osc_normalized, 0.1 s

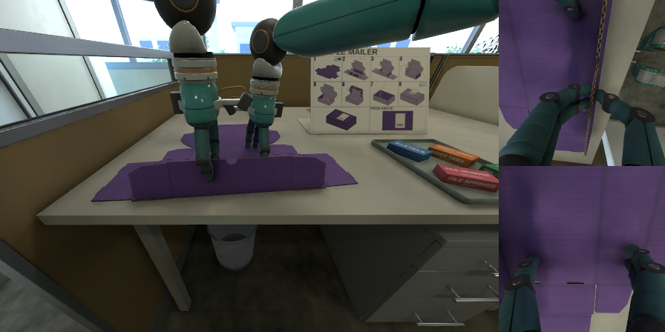R 570 -20 17, -1 7 -100, 99 17 1, 126, tips 0 -75 146, 12 74 147, -12 74 147. L 469 77 52, 1 1 -100, -99 -12 -1, 1, tips 0 27 143, 12 10 139, -12 9 140. Base. Head 0 32. Camera 190 0 223, 85 0 -53, 0 -100 0

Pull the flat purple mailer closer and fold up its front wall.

[0.000, 0.000, 0.000, 0.000, 0.000, 0.000, -0.84, 0.000, 0.000, 0.000, 0.000, 0.000, 0.000, 0.000, 0.000, 0.000, -0.047, -0.002, 0.010, -0.031, -0.078, -0.003, 1.00, 0.000, -0.013, -0.005, 0.000, 0.000, 0.000, 0.000, 0.009, -0.001, 0.000, 0.000, 0.000, 0.000, 0.000]
